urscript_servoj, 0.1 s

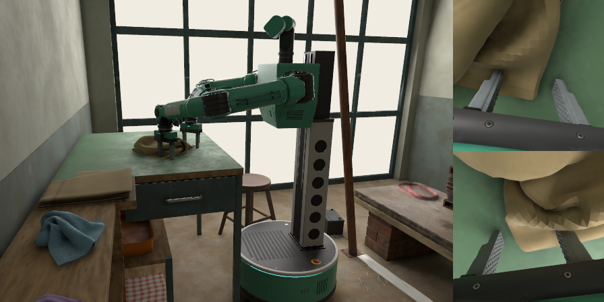R joints 81 40 -98 113 77 -81 21, 505 -148 815, 2 -1 -100, 81 -59 2, 67. L joints 83 20 -97 82 -95 79 -75, 638 55 815, 0 -1 -100, -67 74 -1, 64. Torso joints 582. Base. Camera 642 1588 1225, -18 -95 -25, -98 18 1
servoj([1.4102, 0.6976, -1.7021, 1.9750, 1.3430, -1.4130, 0.3665]) # right
rq_move(99) # right
servoj([1.4434, 0.3545, -1.6889, 1.4255, -1.6663, 1.3839, -1.3147]) # left
rq_move(106) # left
set_torso([0.582])
set_base([0.000, 0.000, 0.0000])

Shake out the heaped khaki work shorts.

servoj([1.4015, 0.6941, -1.7049, 1.9589, 1.3541, -1.4078, 0.3532]) # right
rq_move(125) # right
servoj([1.4421, 0.3522, -1.6892, 1.4202, -1.6658, 1.3834, -1.3177]) # left
rq_move(132) # left
set_torso([0.581])
